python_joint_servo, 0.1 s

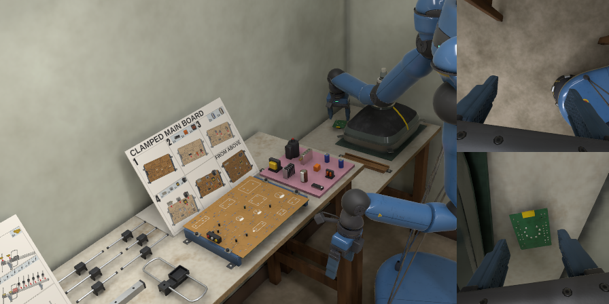R joints 54 35 56 -9 -83 48, 393 -712 58, -4 -20 -98, 98 -21 0, 68. L joints 17 -14 129 0 -103 135, 363 303 107, 19 6 -98, -46 -88 -14, 94. Torso joints 542. Base. Camera 321 1402 1174, 25 -82 -51, -97 -21 -12
right.servo_j([0.949, 0.607, 0.978, -0.156, -1.446, 0.839])
right.gripper.move(0.068)
left.servo_j([0.303, -0.247, 2.252, 0.005, -1.803, 2.352])
left.gripper.move(0.094)
torso.move(0.542)
base.move(0.000, 0.000, 0.000)

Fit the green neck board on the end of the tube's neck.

right.servo_j([0.952, 0.618, 0.901, -0.158, -1.380, 0.847])
left.servo_j([0.303, -0.247, 2.251, 0.005, -1.802, 2.352])
